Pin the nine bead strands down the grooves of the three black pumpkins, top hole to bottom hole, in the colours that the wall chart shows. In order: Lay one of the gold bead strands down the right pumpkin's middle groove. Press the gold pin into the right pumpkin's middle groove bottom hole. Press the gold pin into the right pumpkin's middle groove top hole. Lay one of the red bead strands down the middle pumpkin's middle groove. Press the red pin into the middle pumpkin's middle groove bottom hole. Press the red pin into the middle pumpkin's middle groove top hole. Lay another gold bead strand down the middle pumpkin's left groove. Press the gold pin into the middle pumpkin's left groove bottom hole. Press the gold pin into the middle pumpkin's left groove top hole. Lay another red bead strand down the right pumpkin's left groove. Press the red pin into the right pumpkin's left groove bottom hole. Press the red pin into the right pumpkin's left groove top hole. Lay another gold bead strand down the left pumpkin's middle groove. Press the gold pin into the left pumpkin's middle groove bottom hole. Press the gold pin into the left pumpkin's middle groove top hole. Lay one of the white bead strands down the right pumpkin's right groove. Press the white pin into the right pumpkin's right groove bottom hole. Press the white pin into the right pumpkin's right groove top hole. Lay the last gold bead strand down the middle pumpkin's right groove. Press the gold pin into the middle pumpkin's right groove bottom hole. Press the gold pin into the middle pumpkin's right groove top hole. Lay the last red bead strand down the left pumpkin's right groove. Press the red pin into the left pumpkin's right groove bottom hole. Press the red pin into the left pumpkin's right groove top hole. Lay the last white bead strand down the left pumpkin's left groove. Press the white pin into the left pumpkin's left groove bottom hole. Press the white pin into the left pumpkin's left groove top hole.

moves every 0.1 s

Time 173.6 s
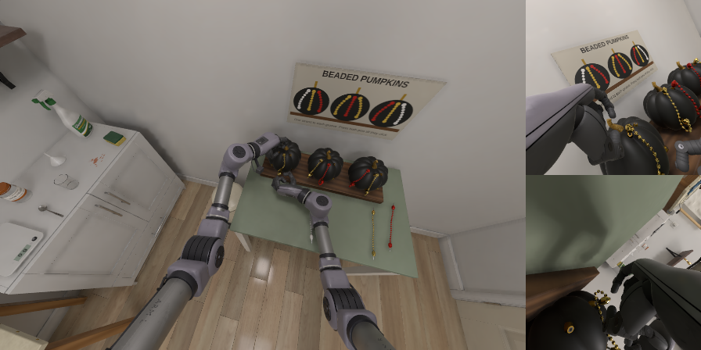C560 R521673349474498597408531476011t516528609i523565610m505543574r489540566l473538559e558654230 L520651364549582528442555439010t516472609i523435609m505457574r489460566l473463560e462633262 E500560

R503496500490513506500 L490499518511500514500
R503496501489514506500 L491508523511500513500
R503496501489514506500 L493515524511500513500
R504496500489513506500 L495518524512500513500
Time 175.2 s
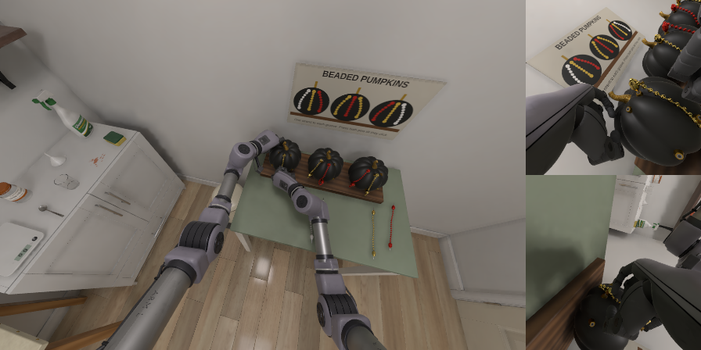C560 R526673351523541588403507522009t516528609i522562606m505543574r489540566l473538559e553655227 L514661379521582553425548455011t516472609i523434609m505457574r489460566l473463560e463625270 E500560

R502503508i500503504
R503503509501501499500i500505505 Li500502501
R504503508
Ri501506506 L500505499i500502501
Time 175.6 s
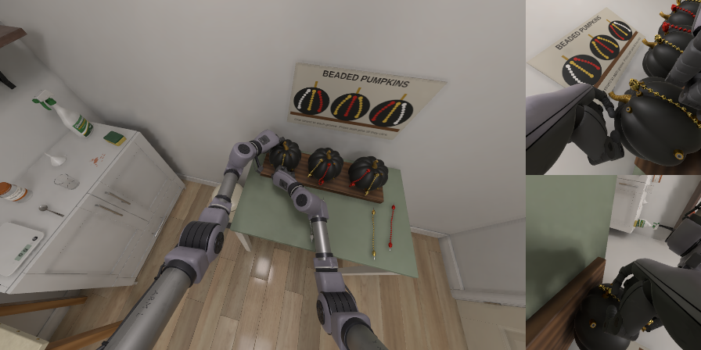C560 R526674353523541588403507522009t516528609i522561606m505543574r489540566l473538559e553655229 L514661379521582553425548455011t516472609i523434610m505457574r489460566l473463560e463625270 E500560

R503501503i501507507 L501503500
R503499498i501508507 L501501501i500503500
R500495490i501508506 L502494499500502502500
R496492482 L502484496501505504500
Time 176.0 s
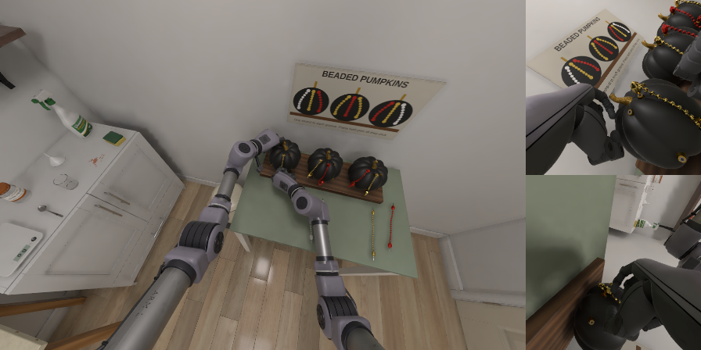C560 R526672350523540588403508522012t516528609i523567612m505543574r489540566l473538559e553656226 L515660379521583552424547456010t516472609i522437610m505457574r489460566l473463560e462625270 E500560

R494491479i500503501 L502479492501508507500i500499500
R496493483i500497497 L503482487502511509500
R498496491i500495497 L504487485502513510500
Ri500496497 L505491484502514511500
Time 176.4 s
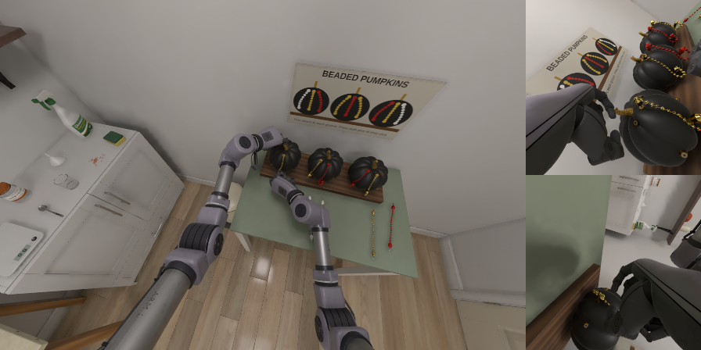C560 R524669343524540588403508522011t516528609i523566611m505543574r489540566l473538559e551657220 L516652373518584552411536472010t516471609i522436610m505457574r489460566l473463560e462626269 E500560

R500499500 L504494485502514511500
L504497484502514510500
L505500484502514510500
L505502484502514511500
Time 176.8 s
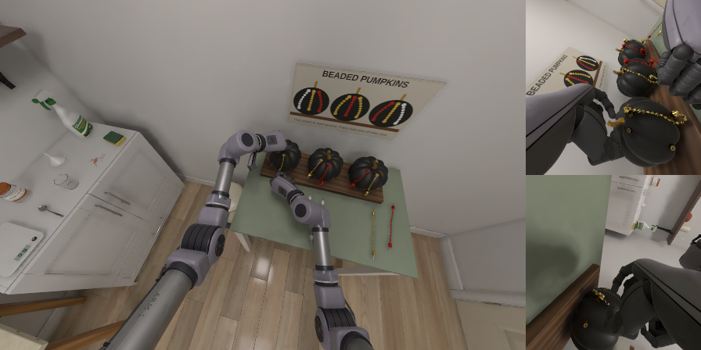C560 R524669343524540588403508522011t516528609i523565610m505543574r489540566l473538559e551657220 L518651366515584551403522493010t516471609i522436610m505457574r489460566l473463560e463626268 E500560

L504503487502512509500
L503505489501509507500
L501504493501505504500
L501501498500502501500
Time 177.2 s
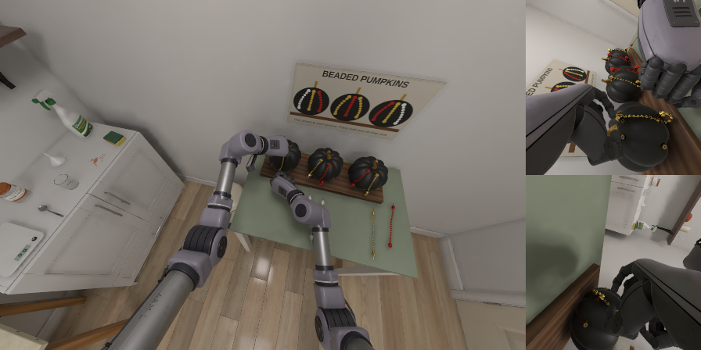C560 R524669343524540588403508522011t516528609i523565610m505543574r489540566l473538559e551657220 L519653362513585552401513505010t516471609i522436610m505457574r489460566l473463560e465627267 E500560

L500500500
hold
hold
hold
L501503501
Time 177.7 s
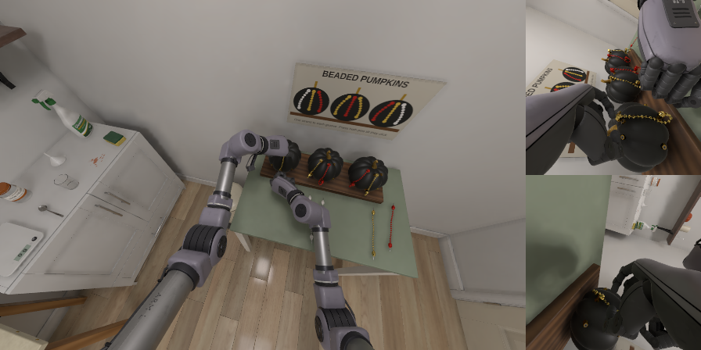C560 R524669343524540588403508522011t516528609i523565610m505543574r489540566l473538559e551657220 L519652362514585551401513505010t516471609i522436610m505457574r489460566l473463560e464626268 E500560

L501506503
L502506503
L502506503
L502506503i500498501
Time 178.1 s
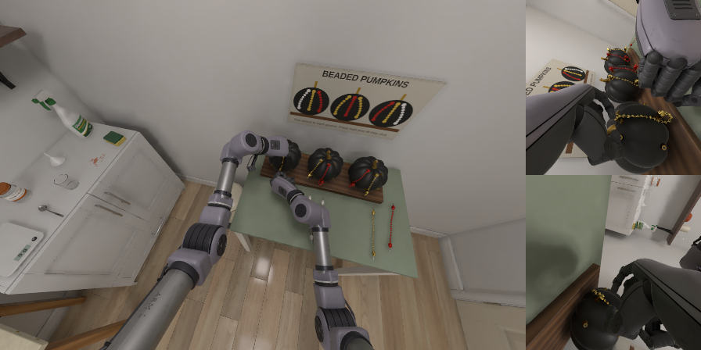C560 R524669343524540588403508522011t516528609i523565610m505543574r489540566l473538559e551657220 L520654363514585551401513505009t516471609i522438608m505457574r489460566l473463560e465625268 E500560

L501507503500500501500i500497502
L501507503i500496503
L501508503i500496504
L500509503i500495505
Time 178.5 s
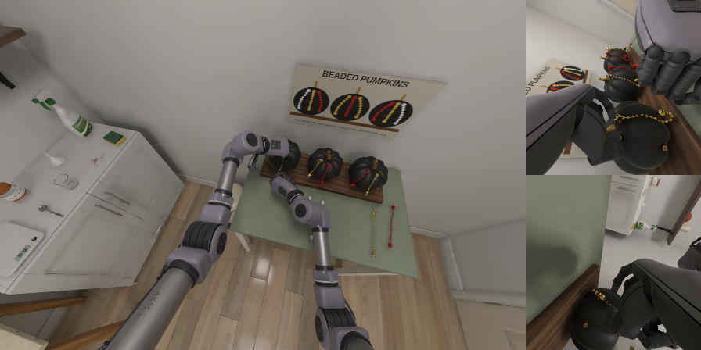C560 R524669343524540588403508522011t516528609i523565610m505543574r489540566l473538559e551657220 L520656364514585551401513505009t516471609i522438607m505457574r489460566l473463560e465624269 E500560

R500500500 L500507502i500495505
Li500494506
hold
Li501493506
Li501492506
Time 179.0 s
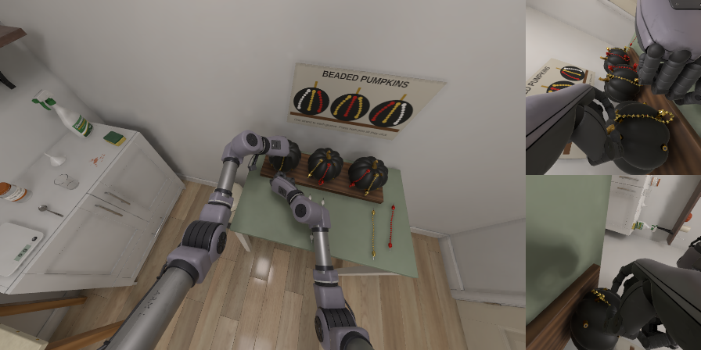C560 R524669343524540588403508522011t516528609i523565610m505543574r489540566l473538559e551657220 L520656364515585551401514506009t516471609i522438607m505457574r489460566l473463560e465624270 E500560

L498503499i501491507
L497498497
L497493494i501491506
L497488492i501494503
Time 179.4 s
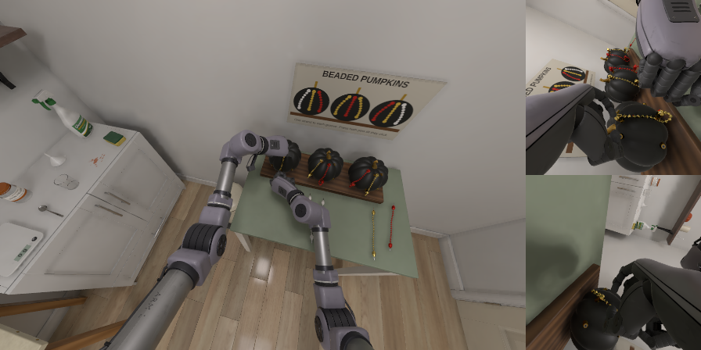C560 R524669343524540588403508522011t516528609i523565610m505543574r489540566l473538559e551657220 L519653362514585551401513505013t516471609i523430614m505457574r489460566l473463560e464626268 E500560

L498483492i500497500
L498481494i500505496
L499484496i500506496
L500489497i500505497
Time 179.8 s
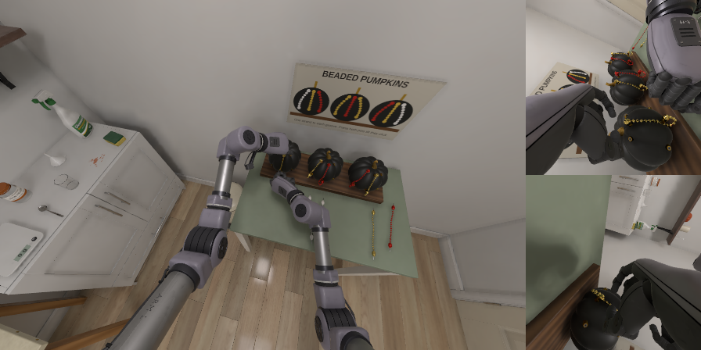C560 R524669343524540589403508522011t516528609i523565610m505543574r489540566l473538559e551657220 L518646360513585551401512505011t516472609i523434611m505457574r489460566l473463560e465627267 E500560

L500495498
Li500501499
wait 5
L499500501
hold
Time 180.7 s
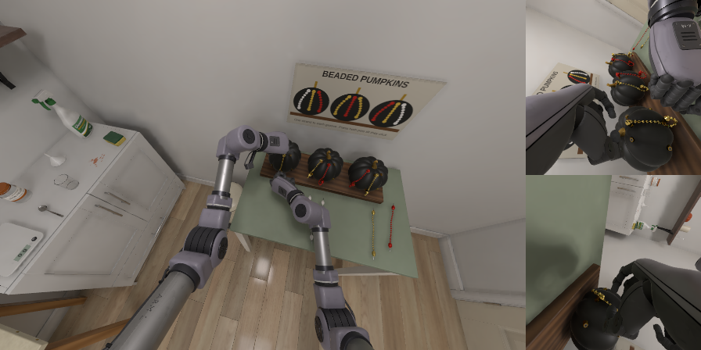C560 R524669343524540588403508522011t516528609i523565610m505543574r489540566l473538559e551657220 L518645359513585551401512505010t516471609i523435610m505457574r489460566l473463560e465627267 E500560

hold
hold
B498497496
B490490483
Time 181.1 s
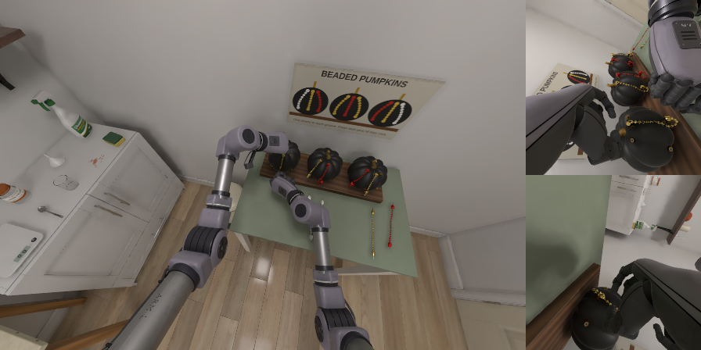C559 R525667345523540589403508522011t516528609i523565610m505543574r489540566l473538559e552655222 L518643361513585551401512504010t516471609i523435610m505457574r489460566l473463560e466625268 E500560

B480480465
B471472450
B465466440
L501500499 B463464436
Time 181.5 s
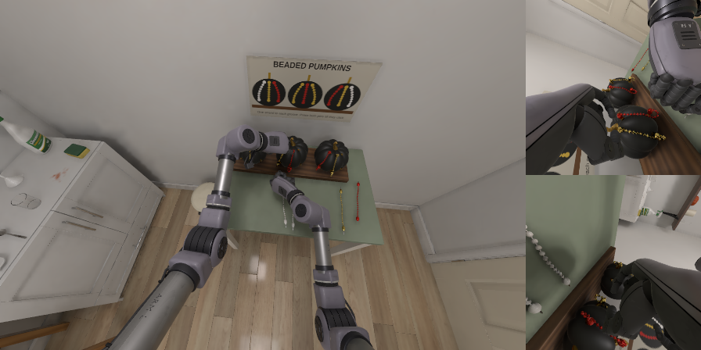C561 R529667339526540588404508525011t516528609i523565610m505543574r489540566l473538559e549655218 L523643356515585551401512508010t516471609i523435610m505457574r489460566l473463560e463625266 E500560

B465466439
B471472449
B479480464
B489489481
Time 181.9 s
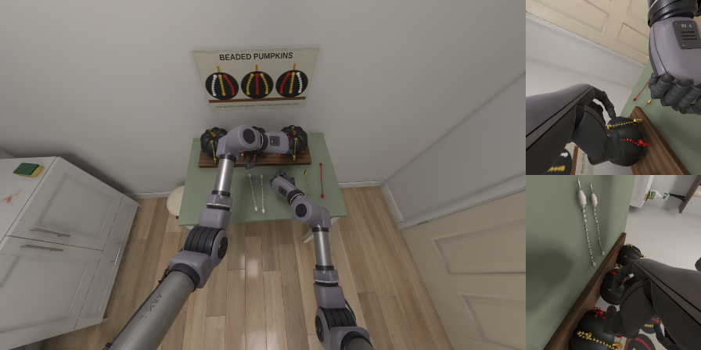C560 R524665342524540588403508523011t516528609i523565610m505543574r489540566l473538559e549653219 L518641358514585551401512506010t516471609i523435610m505457574r489460566l473463560e463623267 E500560

hold
hold
hold
hold
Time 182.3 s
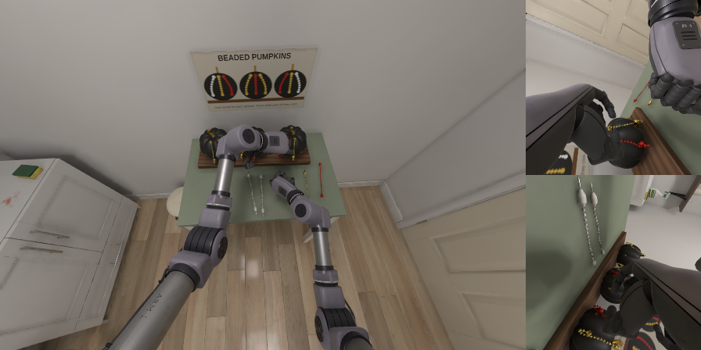C560 R522665343524540588403508523011t516528609i523565610m505543574r489540566l473538559e549653219 L516641359513585551401512505010t516471609i523435610m505457574r489460566l473463560e463623267 E500560

hold
hold
R499501501 L499500499
R499507506500499502500 L497504493497499500500
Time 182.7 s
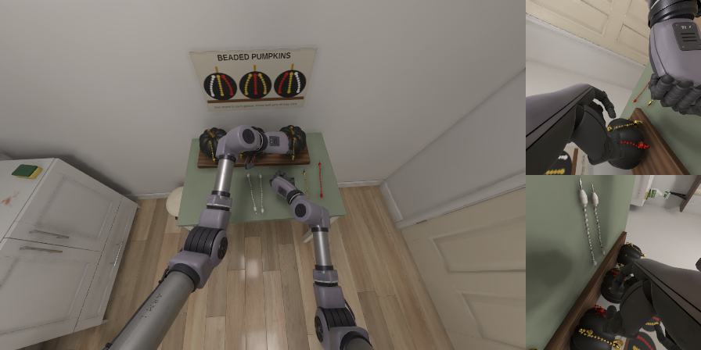C560 R522666343524540588403508523011t516528609i523565610m505543574r489540566l473538559e549653219 L516641359513585551401513505010t516471609i523435610m505457574r489460566l473463560e463623267 E500560

R497514512500497503500 L494508485493497500500
R495521519499496505500 L490513474488495501500
R492526524498495507500 L488517467485495501500
R491527526497496507500 L486521464483494501500
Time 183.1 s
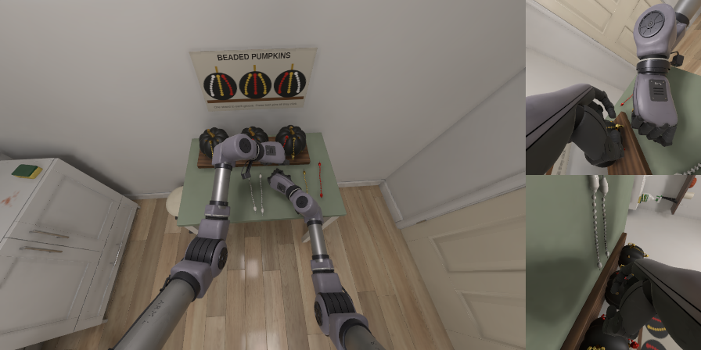C560 R520676352514544589401499516011t516528609i523565610m505543574r489540566l473538559e550651227 L512648345509593535401512496010t516471609i523435610m505457574r489460566l473463560e463629260 E500560

R490523525496497506500 L486524465482494502500
R489517521495497506500 L487526467482494502500
R488512519495497506500 L488529469481494502500
R488508516494498505500 L489531471481495501500
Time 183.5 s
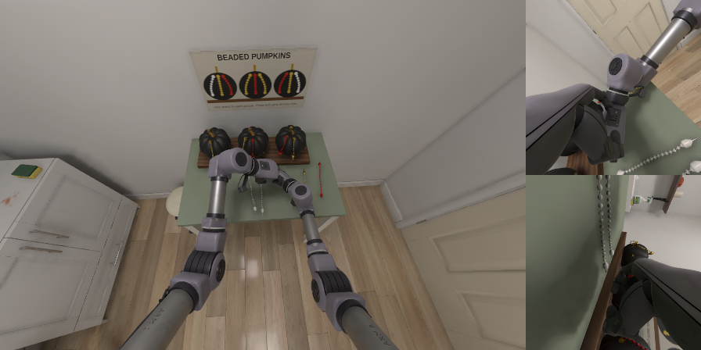C560 R515683361506551586401492512011t516528609i523565610m505543574r489540566l473538559e548645241 L506660330505599509401506484010t516471609i523435610m505457574r489460566l473463560e461636253 E500560

R488504513493498504500 L490531474482496501500
R488502511492498504500 L490531477482496501500
R488500509491499503500 L491532480481496502500
R487499506491499503500 L493533483481496502500
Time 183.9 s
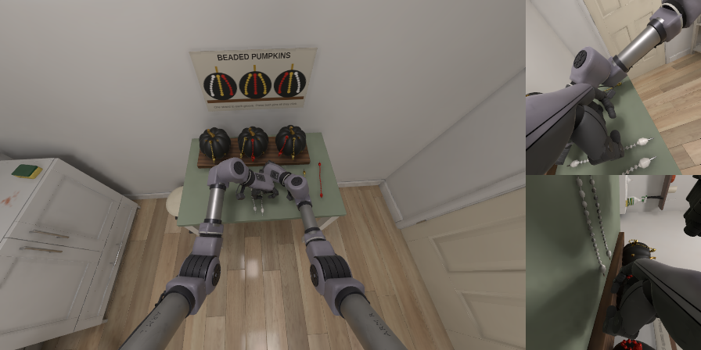C560 R509684366501561579401488511011t516528609i523565610m505543574r489540566l473538559e547640251 L502674320503598482403499477010t516471609i523435610m505457574r489460566l473463560e457639251 E500560

R486500504491499503500 L494533486482496501500
R485501502491499503500 L495532489482497501500
R484501500492499502500 L497529492483497501500
R486502498494500501500 L499522496487497501500
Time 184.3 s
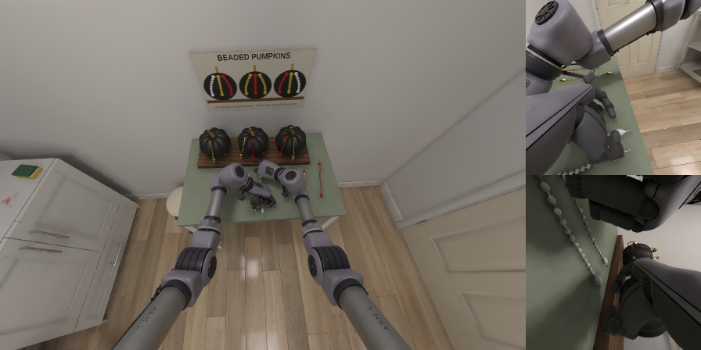C560 R502685366498571571402486512011t516528609i523565610m505543574r489540566l473538559e545635256 L500687314503590457404491474010t516471609i523435610m505457574r489460566l473463560e454636255 E500560

R490503497495500501500 L500515497492498501500
R494502497 L500508498496499500500
L500503499499500500500
hold
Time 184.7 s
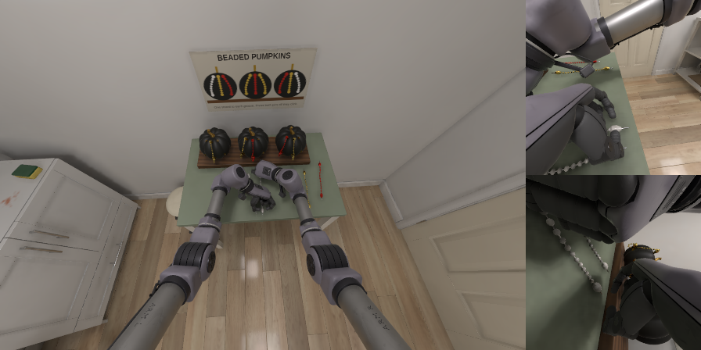C560 R499685365498573568402485512011t516528609i523565610m505543574r489540566l473538559e544634257 L500690314503587452404489473010t516471609i523435610m505457574r489460566l473463560e453634258 E500560

hold
hold
hold
R500500501
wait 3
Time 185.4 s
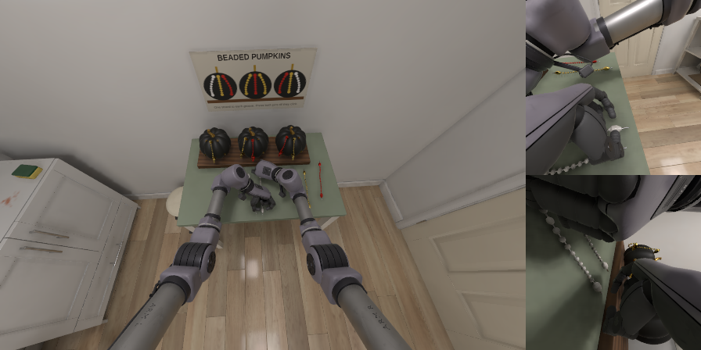C560 R500686365497573568402485512011t516528609i523565610m505543574r489540566l473538559e544634257 L501690313503588452404489473010t516471609i523435610m505457574r489460566l473463560e454634258 E500560

L502501501
L503502501
L503503501
L502504500
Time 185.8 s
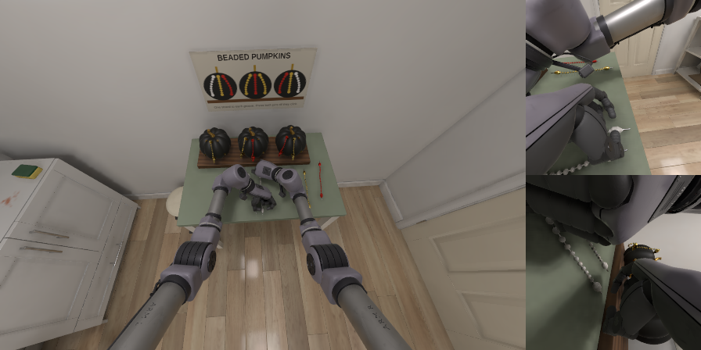C560 R500686365497573568402485512011t516528609i523565610m505543574r489540566l473538559e544634257 L502691313503588452404489473010t516471609i523435610m505457574r489460566l473463560e455633258 E500560

L502503500
L502503500
L502503500
L503502500
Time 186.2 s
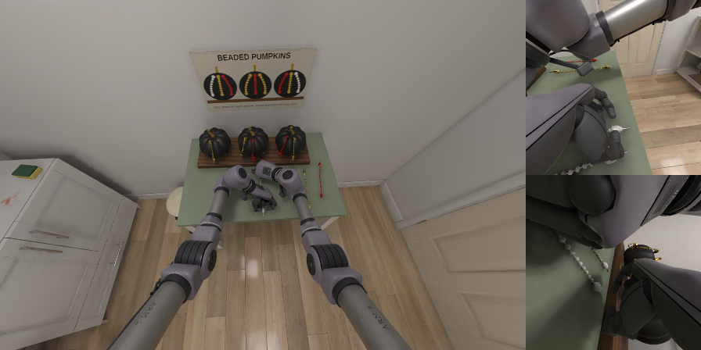C560 R500686365497573568402485512011t516528609i523565610m505543574r489540566l473538559e544634257 L502692313503588452404489473010t516471609i523435610m505457574r489460566l473463560e455633259 E500560

L504501500500499500500
L504501500
L505501500
L505500500t499500500
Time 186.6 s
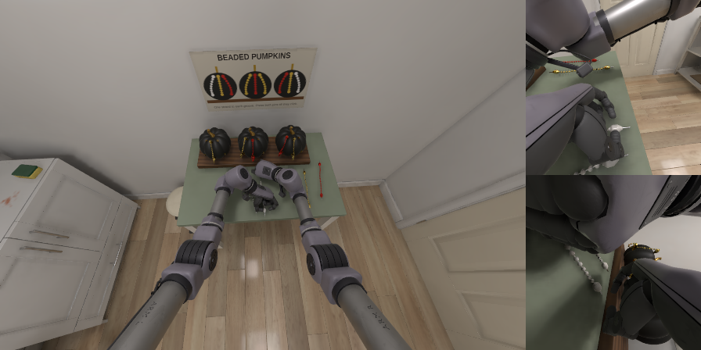C560 R499686365498573568402485512011t516528609i523565610m505543574r489540566l473538559e544634257 L504692314504588452404489473011t516472609i523435610m505457574r489460566l473463560e455632260 E500560

L505500500
L504499500
L501497500
L498496500
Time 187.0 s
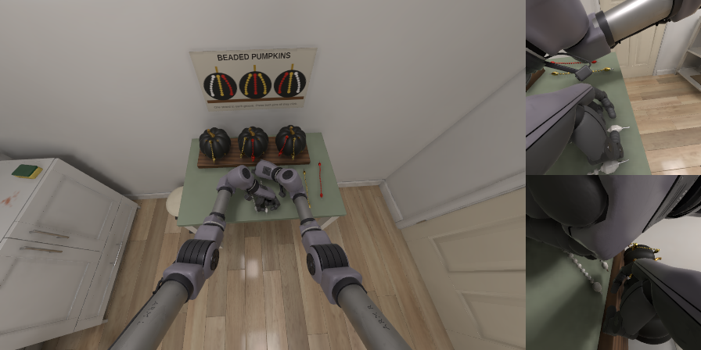C560 R500686365497573568402485512011t516528609i523565610m505543574r489540566l473538559e544634257 L506692313504588452405489472011t515472609i523435610m505457574r489460566l473463560e457632259 E500560

L496495500
L497493500
L498495500
hold
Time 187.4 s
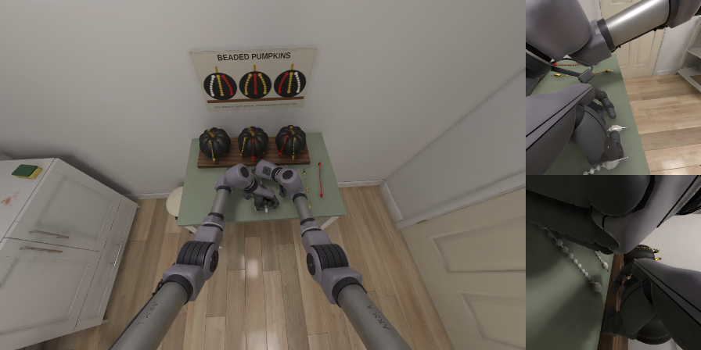C560 R500685365498573568402485512011t516528609i523565610m505543574r489540566l473538559e544634257 L504689314504588452404489473010t515472609i523435610m505457574r489460566l473463560e456633259 E500560

hold
hold
hold
L501502500500499499500
L501505500500497499500
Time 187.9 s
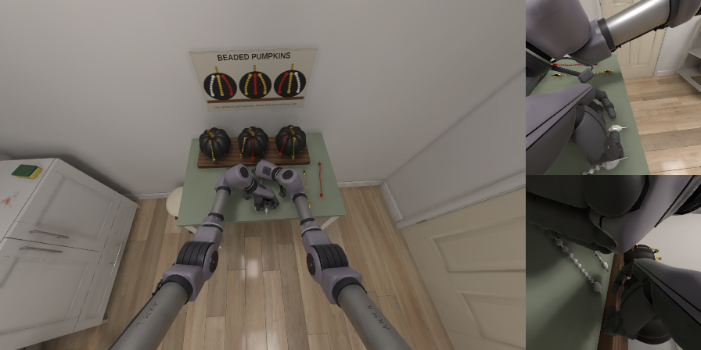C560 R500686365497573568402485512011t516528609i523565610m505543574r489540566l473538559e544634257 L505690313505587452405490471010t515472609i523435610m505457574r489460566l473463560e456633258 E500560

L500506500499497500500
L500506500
L501505500
L500505500
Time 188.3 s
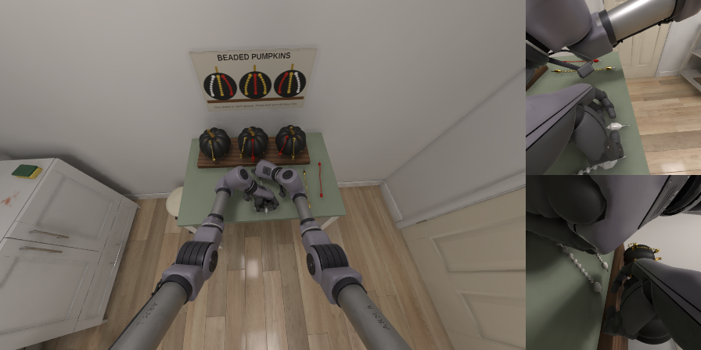C560 R500686365498573568402485512011t516528609i523565610m505543574r489540566l473538559e544634257 L504693314506587451405489470010t515472609i523435610m505457574r489460566l473463560e455633259 E500560

L500505500
L500505500
L500505500
hold
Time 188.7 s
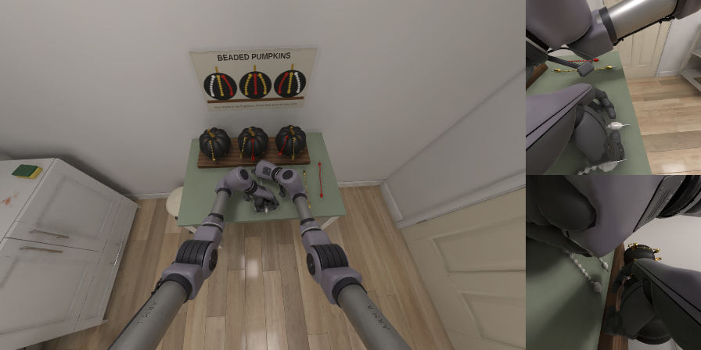C560 R500686365498573568402485512011t516528609i523565610m505543574r489540566l473538559e544634257 L504694314506587451405490470011t516472608i522436609m505457574r489460566l473463560e455632260 E500560

Lt499499500
hold
Lt499500501
Lt499497500i500502501
Lt499495500i499503501
hold
Li500504501
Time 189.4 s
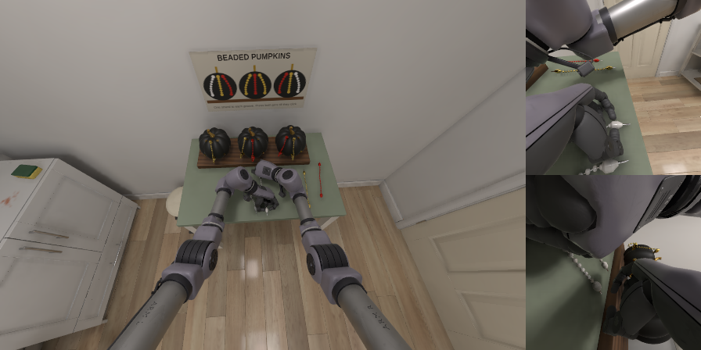C560 R500686365497573568402485512011t516528609i523565610m505543574r489540566l473538559e544634257 L505694314506587452405490469005t516468608i522439609m505457574r489460566l473463560e456632259 E500560

Li500504501
Lt500498501i500504501
Li500504501
Lt500497501i500502501
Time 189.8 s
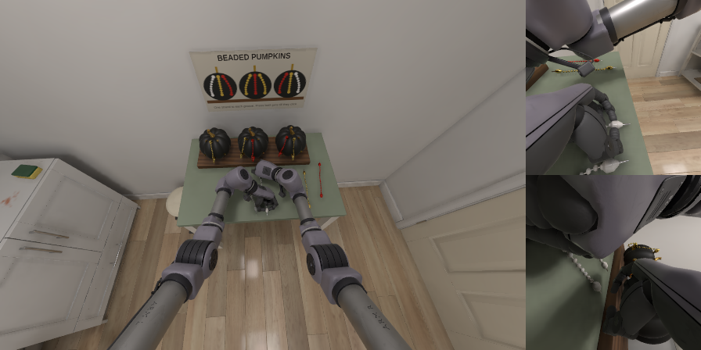C560 R500686365497573568402485512011t516528609i523565610m505543574r489540566l473538559e544634257 L505693314506587452405490469002t516467608i522442610m505457574r489460566l473463560e456632259 E500560

Lt500498499i500503498
Lt500493496i499507495m500500497r500500498l500500498
Lt501488494i499512492r500500497
Lt501487495i499512494m500500497l500500497
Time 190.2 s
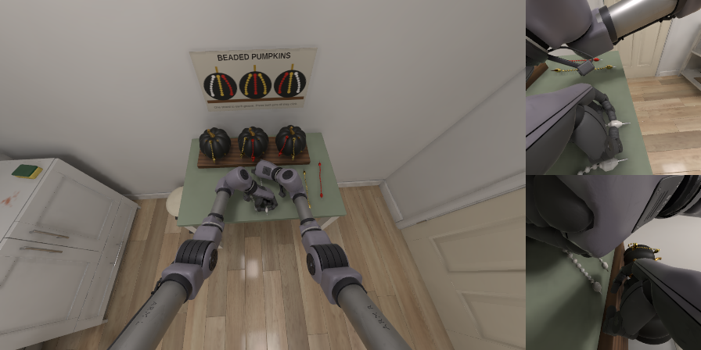C560 R499685365498573568402485512011t516528609i523565610m505543574r489540566l473538559e544634257 L504694314506587452405490470000t516466606i522444607m505457571r489460564l473463558e455632260 E500560

Lm500500497r500500497
L500503498500500500500m500500497r500500497l500500498
L500501499m500500497l500500498
L500498500m500500497r500500497l500500498
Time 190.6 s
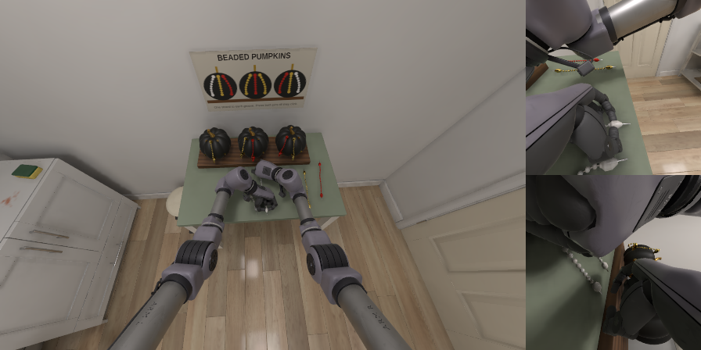C560 R500686365498573568402485512011t516528609i523565610m505543574r489540566l473538559e544634257 L504693314506587452405490469000t516465607i522445608m505457568r489460560l473463555e455632260 E500560

R502500501 L499493502501501498500
R505498503499500501500 L496487504503503497500t502490496i499509495m500500497r500499497l500499498
R508496504 L492486505507505496500t502494497i499505497m500500497l500499498
R508496505 L491487507510507495500t502496498i499504498r500499498l500499498
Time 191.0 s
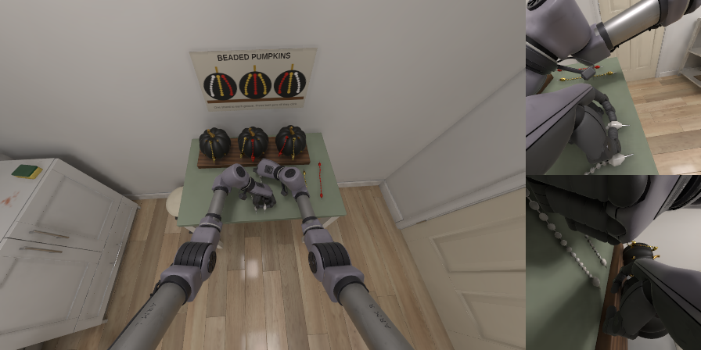C560 R503685366497573568402485512011t516528609i523565610m505543574r489540566l473538559e546634258 L503689316508591458403497474000t514465608i522444608m505457564r488459557l473462553e455634258 E500560

R505497503 L490488508512508494500t503495498m500499498r500499499
R502498502 L491487509514508494500t502495498r500499499l500499499
R500499500 L492489507514508494500m500498499r500498499
R498501498 L494493504513509494500m500499500l500499499
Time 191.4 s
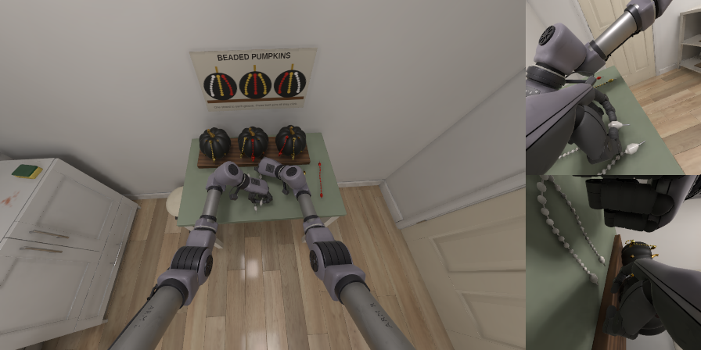C560 R503684367497574568402485512011t516528609i523565610m505543574r489540566l473538559e546633259 L499684321513596477401510487001t515466608i522444609m505455562r488457556l473461552e451636256 E500560

R496501497 L494495503514509494500l500499499
R496500496 L495497502514508494500
R496500495 L495498501514508494500
R495500495 L495498501514508495500
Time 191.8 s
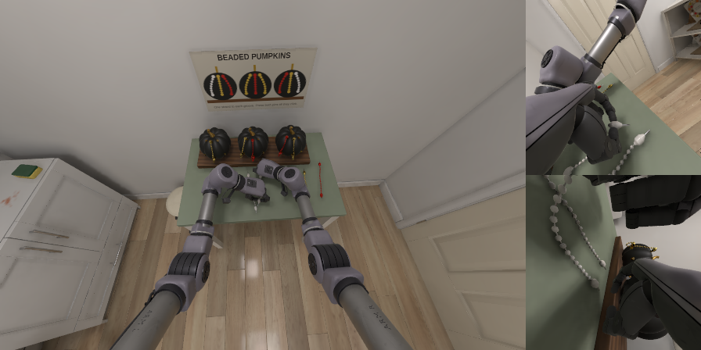C560 R502684365497573568402485512011t516528609i523565610m505543574r489540566l473538559e546634257 L497682322519598496402520503001t515466608i522444609m505455563r488457556l472460551e450639252 E500560

R494500495501500500500 L495497501514508495500
R494501494 L495497501514508494500
R495502493 L495498500514508494500
R495505493 L495498500515508494500
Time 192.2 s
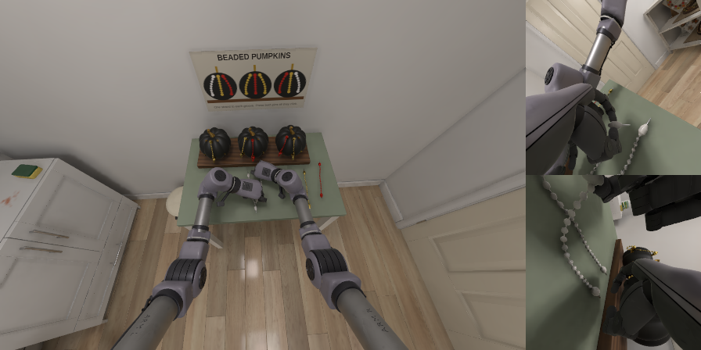C560 R499684363497573568402485512011t516528609i523565610m505543574r489540566l473538559e543636254 L495681323527595512405525518001t515466608i522444609m505455563r488457556l472460551e446641248 E500560

R495507493 L495499499514508494500
R495507492 L495500499513508495500
R495507493 L496501499512507496500
R496506495499500500500 L497502499509505497500
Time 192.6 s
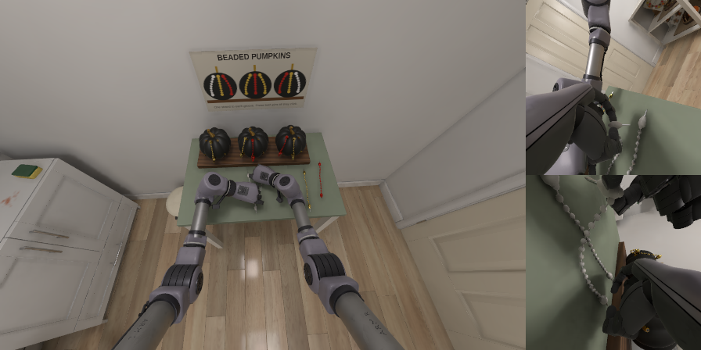C560 R496688359497573568402485512011t516528609i523565610m505543574r489540566l473538559e542638252 L493680323538588529410527536001t515466608i522444609m505455563r488457556l472460551e444644245 E500560

R498503497 L498501500505502498500
hold
hold
hold
R500501500
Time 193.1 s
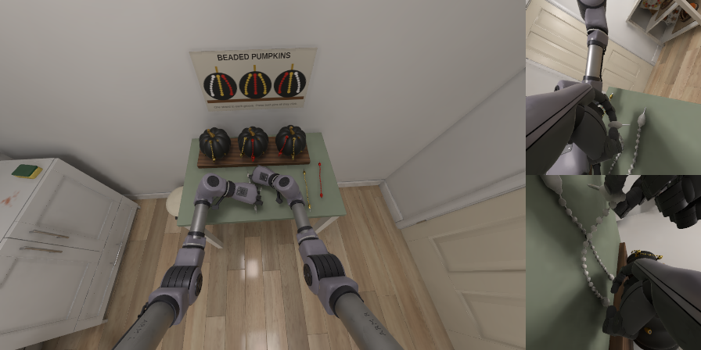C560 R497688358497574568402485512011t516528609i523565610m505543574r489540566l473538559e542639251 L493681323539587531411527537001t515466608i522444609m505455563r488457556l472460551e444644243 E500560

R500504499501500499500
R500505499
R500506499 Lt503494497
R500506500
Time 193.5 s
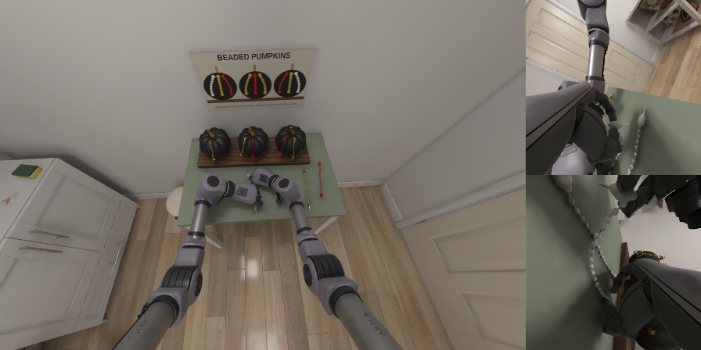C560 R496691359498573568402486512011t516528609i523565610m505543574r489540566l473538559e542638251 L493681324539587531411527537001t516466608i522444609m505455563r488457556l472460551e444644244 E500560

R500505500
R500505500
R500505500
R500506499i500498500
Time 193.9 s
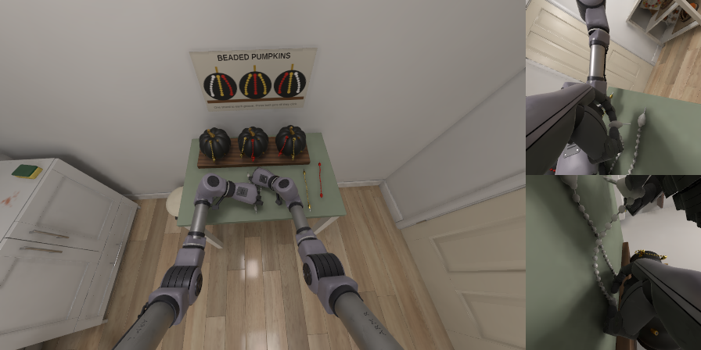C560 R496692358497573569402485512010t515529608i522564609m505543574r489540566l473538559e542638251 L493681323539587531411527537002t516466608i522444609m505455563r488457556l472460551e444644243 E500560

Rt501502499i500496499m500500498r500500498l500500499
Rt502506498i500493498m500500497r500500497l500500497
Rm500500497
Rt501504499i500497499m500500497r500500497
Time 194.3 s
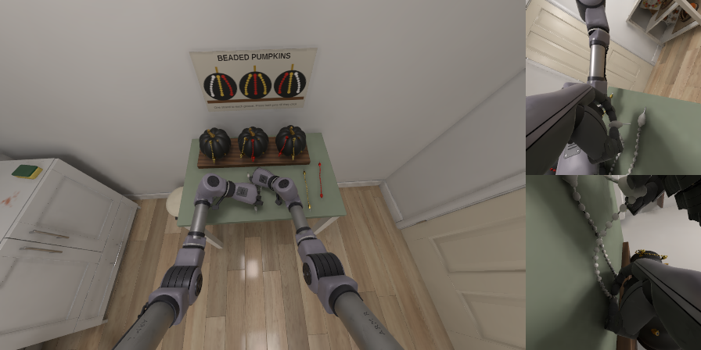C560 R496692359498573569402485512003t515533606i522559607m505543571r489540563l473538557e541638252 L493681324539587531411527537002t516466608i522444609m505455563r488457556l472460551e444644244 E500560

Rt500500501i500501501m500500497r500500497l500500498
Rt501501501i500499501m500500497l500500498
Rt501505499i499494499m500500497r500500497l500500498
R501504498t502509496i499490496m500500497l500500498
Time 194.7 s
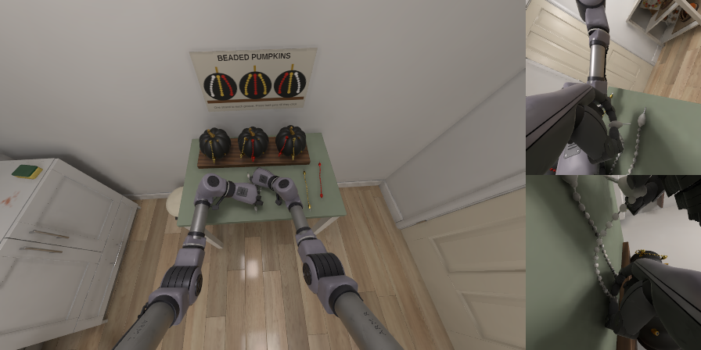C560 R496692359497573569402485512001t516535607i522558607m505544567r489540560l473538555e541638252 L493681324539587531411527537002t516466608i522444609m505455563r488457556l472460551e444644244 E500560

Rm500500497r500501497l500501498
Rt502511496i499489496m500500497l500501498
Rm500501498l500501498
Rt502512495m500501498r500501499
